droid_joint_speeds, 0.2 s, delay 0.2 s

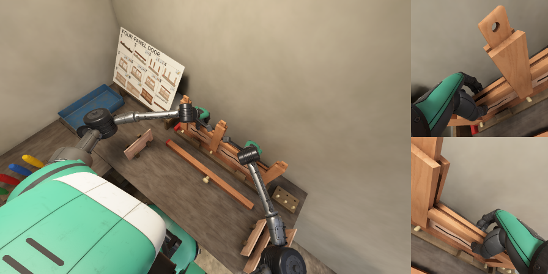R joints 75 41 -72 98 46 -76 57, 578 -130 199, 0 0 -100, 100 -2 0, 28, tips 16 23 125, 24 67 126, 6 67 126, -10 40 66, -22 39 60. L joints 68 38 -63 97 42 -79 53, 581 120 200, 1 -1 -100, -100 0 -1, 29, tips 15 -24 125, 24 -68 125, 7 -67 126, -10 -40 66, -22 -39 60. Torso joints 306. Base. Camera 139 -117 964, 45 21 -87, 59 -80 12

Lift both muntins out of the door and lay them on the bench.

[0.00, 0.00, 0.00, 0.00, 0.00, 0.00, 0.00, 0.89, 0.003, 0.074, -0.019, -0.004, -0.036, -0.013, -0.005, -0.036, -0.013, 0.000, 0.000, -0.014, 0.003, -0.001, -0.014, 0.00, 0.00, 0.00, 0.00, 0.00, 0.00, 0.00, 0.88, 0.004, -0.063, -0.009, -0.004, 0.005, -0.004, -0.005, 0.026, -0.008, 0.001, 0.001, -0.011, 0.001, 0.000, -0.009, 0.000, 0.000, 0.000, 0.00]
